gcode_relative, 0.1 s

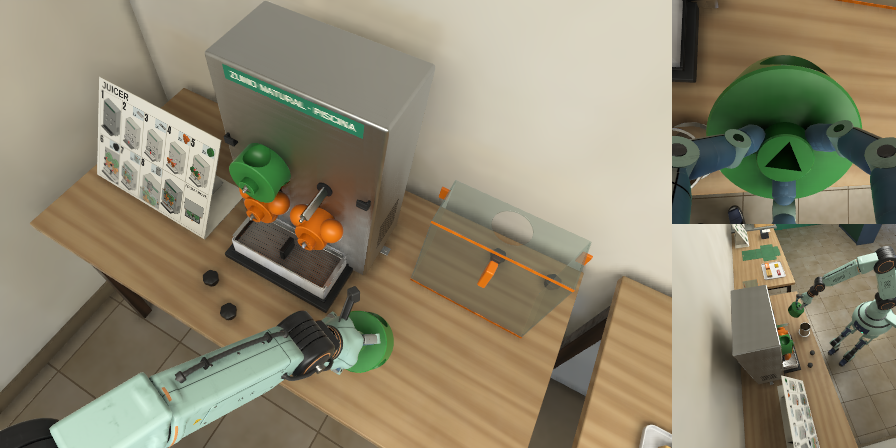R 447 -395 221, 34 -33 -88, -77 -64 -6, 33, tips 0 -24 145, 21 13 146, -21 12 146. Base. Camera 162 -371 1095, 53 4 -84, 10 -99 2

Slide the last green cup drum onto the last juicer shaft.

G91 G1 X6.4 Y12.4 Z10.0 A-2.0 B-3.2 C0.7 S17.8
